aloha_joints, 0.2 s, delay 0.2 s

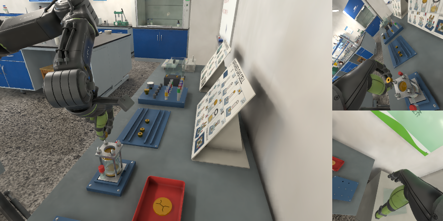R joints 117 37 -76 94 82 -98 56, 502 -149 423, 0 0 -100, 100 0 0, 96, tips 15 -12 123, 21 106 124, 4 106 125, -13 107 122, -28 104 102. L joints 111 31 -124 93 102 -109 164, 436 270 148, -14 4 -99, 37 -92 -9, 11, tips 16 -35 124, 23 -60 125, 7 -61 125, -10 -43 56, -22 -42 51. Torso joints 449. Base. Camera 787 -55 467, -38 79 -48, 90 44 1
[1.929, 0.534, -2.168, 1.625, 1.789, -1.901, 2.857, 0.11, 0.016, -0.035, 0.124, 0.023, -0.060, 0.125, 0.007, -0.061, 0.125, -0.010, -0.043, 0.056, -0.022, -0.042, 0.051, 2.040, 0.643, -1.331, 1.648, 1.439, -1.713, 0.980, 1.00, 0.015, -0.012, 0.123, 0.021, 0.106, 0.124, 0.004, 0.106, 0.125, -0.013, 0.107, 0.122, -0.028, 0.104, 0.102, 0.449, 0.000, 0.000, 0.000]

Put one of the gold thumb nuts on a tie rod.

[1.915, 0.532, -2.171, 1.622, 1.780, -1.891, 2.860, 0.00, 0.016, -0.051, 0.119, 0.022, -0.053, 0.122, 0.006, -0.052, 0.122, -0.010, -0.044, 0.056, -0.022, -0.042, 0.051, 2.040, 0.643, -1.331, 1.649, 1.439, -1.713, 0.980, 1.00, 0.015, -0.012, 0.123, 0.021, 0.106, 0.124, 0.004, 0.106, 0.125, -0.013, 0.107, 0.122, -0.028, 0.104, 0.102, 0.449, 0.000, 0.000, 0.000]
